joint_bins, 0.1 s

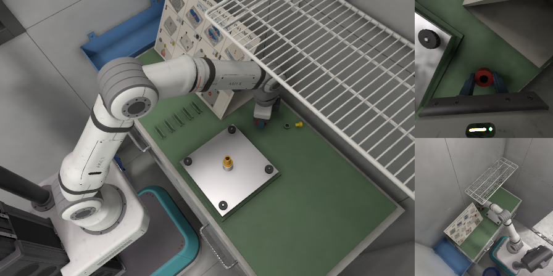R joints 10 34 88 0 57 40, 639 -106 26, 0 0 -100, 77 64 0, 40. Torso joints 358. Base. Camera 262 -434 868, 21 41 -89, 80 -60 -9

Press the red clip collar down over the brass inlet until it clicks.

130 123 130 128 130 128 69 128 128 128 128
